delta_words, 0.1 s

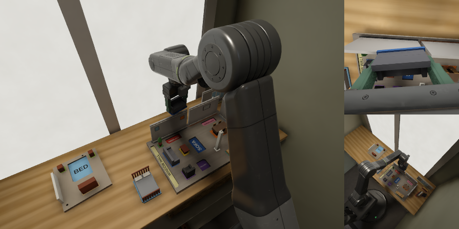R 11 537 609, 0 100 1, 78 0 63, 79. Base. Camera 731, -1 70 71, 100 2 0

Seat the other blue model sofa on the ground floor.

R right 17 down 6 near 17 cw 19 close 10 B500500500
